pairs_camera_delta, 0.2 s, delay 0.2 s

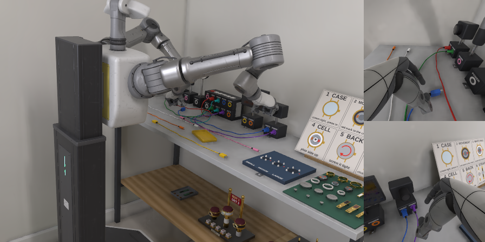R 368 -38 1774, 1 59 81, 99 9 -8, 22, tips 15 24 122, 17 77 124, 7 47 80, -11 44 71. L -14 -87 2184, 35 65 67, 79 18 -58, 12, tips 16 -30 122, 18 -70 124, 7 -47 80, -11 -44 71. Base. Camera 655, 6 -95 -32

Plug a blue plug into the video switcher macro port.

R: position x=+0 y=+0 z=+0 grip=-1 thumb thumb_x=+0 thumb_y=+0 thumb_z=+0 middle middle_x=+0 middle_y=+0 middle_z=+0 ring ring_x=+0 ring_y=+0 ring_z=+0 | L: position x=+5 y=-1 z=+14 rotation rx=-2.7 ry=+1.3 rz=-3.1 grip=-6 thumb thumb_x=+1 thumb_y=-4 thumb_z=+0 index index_x=+0 index_y=+4 index_z=-1 middle middle_x=+0 middle_y=+0 middle_z=+0 ring ring_x=+0 ring_y=+0 ring_z=+0 | base forward=+0 left=+0 turn_left=+0.0
